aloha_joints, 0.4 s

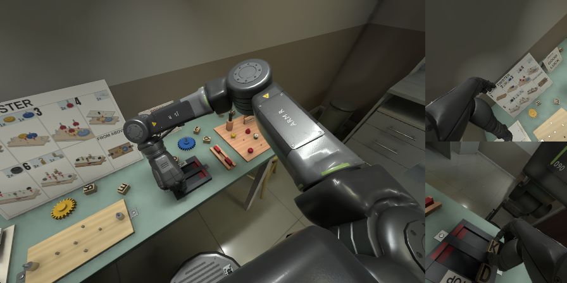R joints 100 10 -115 85 -52 91 58, 363 -54 38, 5 -11 -99, -98 -17 -3, 15, tips 15 26 124, 15 67 124, 7 45 63, -10 42 56, -22 42 51. L joints -3 136 39 87 124 -80 25, 409 314 496, 0 0 -100, -100 0 0, 96, tips 15 12 123, 21 -106 124, 4 -106 125, -13 -107 122, -28 -104 102. Torso joints 306. Base. Head -26 45. Camera 81 -33 524, 62 -31 -73, -43 -90 2
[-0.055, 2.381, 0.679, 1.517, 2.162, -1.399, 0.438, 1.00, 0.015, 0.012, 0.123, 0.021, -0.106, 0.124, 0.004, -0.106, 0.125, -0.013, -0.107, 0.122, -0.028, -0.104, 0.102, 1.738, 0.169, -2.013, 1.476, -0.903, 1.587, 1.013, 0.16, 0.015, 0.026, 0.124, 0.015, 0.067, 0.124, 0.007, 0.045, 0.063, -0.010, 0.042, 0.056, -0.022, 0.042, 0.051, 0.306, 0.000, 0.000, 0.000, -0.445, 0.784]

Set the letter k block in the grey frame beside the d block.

[-0.055, 2.382, 0.679, 1.517, 2.162, -1.400, 0.438, 1.00, 0.015, 0.012, 0.123, 0.021, -0.106, 0.124, 0.004, -0.106, 0.125, -0.013, -0.107, 0.122, -0.028, -0.104, 0.102, 1.713, 0.138, -2.014, 1.426, -0.892, 1.605, 0.998, 0.00, 0.017, 0.046, 0.118, 0.018, 0.048, 0.119, 0.007, 0.044, 0.063, -0.011, 0.043, 0.056, -0.022, 0.042, 0.050, 0.306, 0.000, 0.000, 0.000, -0.445, 0.784]
